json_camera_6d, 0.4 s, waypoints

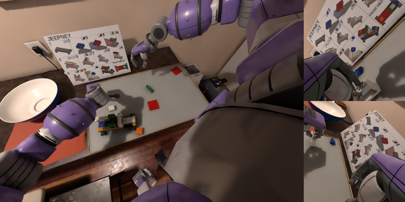R -68 -210 583, 0 49 87, -95 -28 15, 28, tips 15 25 124, 24 68 125, 6 68 125, -10 40 66. L -323 -29 607, -37 42 83, 43 87 -24, 9, tips 16 -34 124, 24 -59 125, 6 -58 124, -10 -43 56. Base. Head -41 61. Camera 585, 0 -48 -87
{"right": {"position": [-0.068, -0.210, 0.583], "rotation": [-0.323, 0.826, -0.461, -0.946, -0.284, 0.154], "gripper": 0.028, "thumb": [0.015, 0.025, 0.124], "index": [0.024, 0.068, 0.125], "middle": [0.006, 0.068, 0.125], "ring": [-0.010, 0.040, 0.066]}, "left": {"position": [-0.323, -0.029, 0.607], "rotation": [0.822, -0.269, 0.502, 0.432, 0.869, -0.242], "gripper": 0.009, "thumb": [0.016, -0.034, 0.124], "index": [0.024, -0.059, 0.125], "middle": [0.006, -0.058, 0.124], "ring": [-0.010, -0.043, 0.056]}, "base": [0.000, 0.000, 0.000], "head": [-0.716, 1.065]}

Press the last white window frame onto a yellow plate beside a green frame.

{"right": {"position": [-0.068, -0.210, 0.583], "rotation": [-0.323, 0.826, -0.461, -0.946, -0.283, 0.155], "gripper": 0.028, "thumb": [0.015, 0.025, 0.124], "index": [0.024, 0.067, 0.125], "middle": [0.007, 0.069, 0.125], "ring": [-0.010, 0.040, 0.066]}, "left": {"position": [-0.325, -0.022, 0.618], "rotation": [0.812, -0.250, 0.527, 0.436, 0.860, -0.264], "gripper": 0.000, "thumb": [0.019, -0.051, 0.119], "index": [0.022, -0.048, 0.121], "middle": [0.006, -0.054, 0.122], "ring": [-0.010, -0.043, 0.056]}, "base": [0.000, 0.000, 0.000], "head": [-0.716, 1.064]}
